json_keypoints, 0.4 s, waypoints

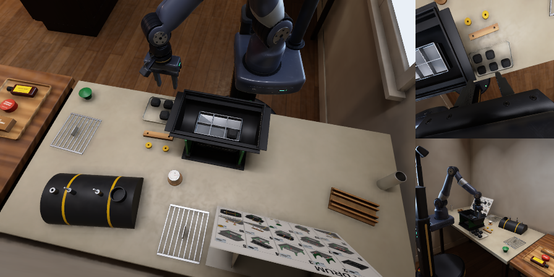R 245 -371 962, 0 0 -100, -18 -98 0, 49. Base. Camera 818 -218 1630, -47 0 -88, -3 100 1
{"arm": {"points": [244.1, -371.8, 1082.0, 251.0, -337.2, 962.2, 238.2, -405.5, 961.8]}, "base": [0.0, 0.0, 0.000]}

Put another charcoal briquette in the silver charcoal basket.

{"arm": {"points": [193.3, -453.9, 971.3, 199.8, -419.3, 851.5, 188.1, -487.7, 851.2]}, "base": [0.1, 0.1, 0.000]}
